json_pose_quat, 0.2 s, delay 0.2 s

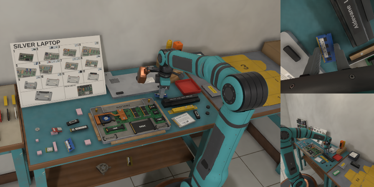R 547 -81 22, 0 0 -100, -90 44 0, 29. Camera -431 733 994, 65 -45 -62, -50 -86 11
{"arm": {"position": [0.547, -0.081, 0.022], "rotation": [0.000, 0.527, -0.850, -0.001], "gripper": 0.029}}

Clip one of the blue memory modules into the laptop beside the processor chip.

{"arm": {"position": [0.532, -0.038, 0.056], "rotation": [0.000, 0.689, -0.725, -0.001], "gripper": 0.014}}
